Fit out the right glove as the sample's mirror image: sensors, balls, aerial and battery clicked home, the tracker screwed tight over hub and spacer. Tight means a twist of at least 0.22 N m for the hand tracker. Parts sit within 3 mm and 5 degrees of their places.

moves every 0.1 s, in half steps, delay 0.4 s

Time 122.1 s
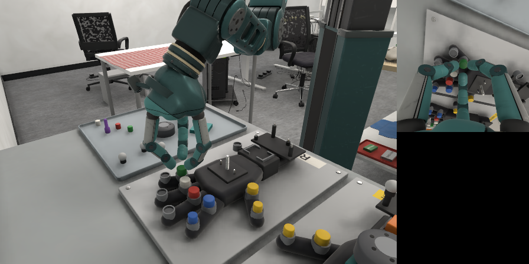C528 R490566346500600500590500543017t500484652i516509652m486508652e534522412

Rt500505500i495497500m505497500
Rt500505500i495497500m505497500
R500502500t500504498i494497497m506496497
R500506500t500505497i494496496m507496496
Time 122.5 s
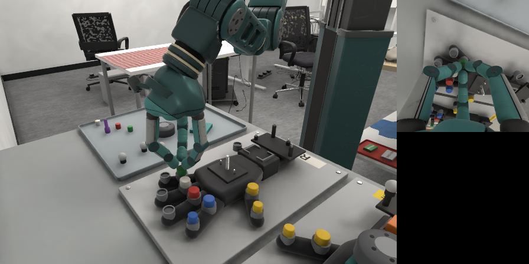C528 R490566346500600500590500543007t500489652i511506653m490506653e534522412

R500510500t500506497i493496496m507496496
R502518502
R504526504
R504536506t500505498
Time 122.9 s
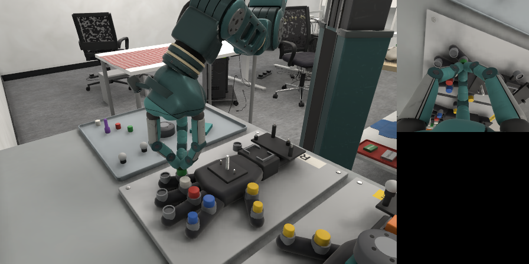C528 R490566346500600500590500543000t500492653i507504654m493504654e534522412

R504544506
R503548508
R503550508i494497498m505497498
Rt500504498
